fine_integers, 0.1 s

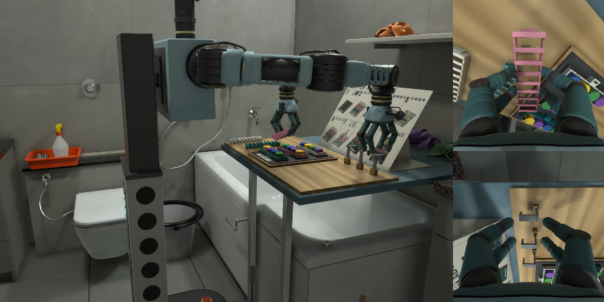R 602 -251 98, 0 0 -100, -100 0 0, 44, tips 19 -30 131, 19 30 131, -19 30 131, -19 -30 131. L 493 143 79, 0 0 -100, 55 -83 0, 32, tips 18 24 130, 19 -24 131, -19 -25 130, -19 24 130. Base. Camera -218 -1133 380, 33 91 -26, 94 -34 0
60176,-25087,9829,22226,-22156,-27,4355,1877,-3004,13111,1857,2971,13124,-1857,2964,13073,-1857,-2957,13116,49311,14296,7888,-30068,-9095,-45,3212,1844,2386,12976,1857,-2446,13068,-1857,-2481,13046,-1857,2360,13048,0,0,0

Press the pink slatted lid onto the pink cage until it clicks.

60168,-25105,9834,22230,-22159,-25,4388,1877,-2966,13118,1857,3003,13129,-1857,2937,13089,-1857,-2934,13091,47350,8313,9025,-27442,-15259,-31,1755,1846,118,12066,1857,1450,11066,-1857,1262,11194,-1857,-1292,11197,14,13,-5
